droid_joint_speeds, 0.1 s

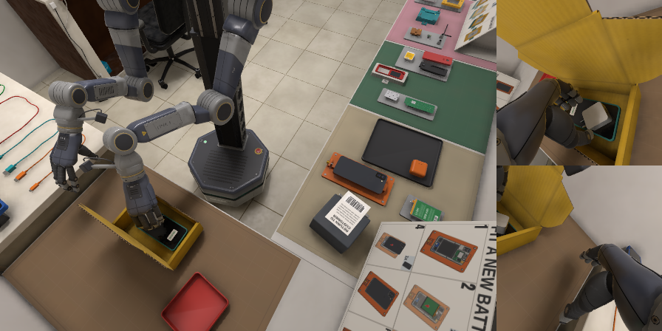R joints 3 26 -1 100 1 -80 -1, 569 -208 966, 14 0 -99, 99 0 14, 96, tips 15 -12 123, 21 106 124, 4 106 125, -13 107 122, -28 104 102. L joints -20 51 -15 56 -20 -85 57, 637 17 930, 0 0 -100, -89 -45 0, 55, tips 15 -12 124, 21 -82 126, 4 -82 125, -13 -82 122, -28 -85 110. Torso joints 623. Base. Camera 809 401 1639, -48 -16 -86, -24 97 -5

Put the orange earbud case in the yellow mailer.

[0.00, 0.00, 0.00, 0.00, 0.00, 0.00, 0.00, 0.00, 0.000, 0.000, 0.000, 0.000, 0.000, 0.000, 0.000, 0.000, 0.000, 0.000, 0.000, 0.000, 0.000, 0.000, 0.000, 0.25, -0.29, 0.05, 0.75, -0.04, -0.42, -0.24, 0.36, 0.000, 0.000, 0.000, 0.000, 0.000, 0.000, 0.000, 0.000, 0.000, 0.000, 0.000, 0.000, 0.000, -0.010, 0.000, 0.000, 0.000, 0.000, 0.00]
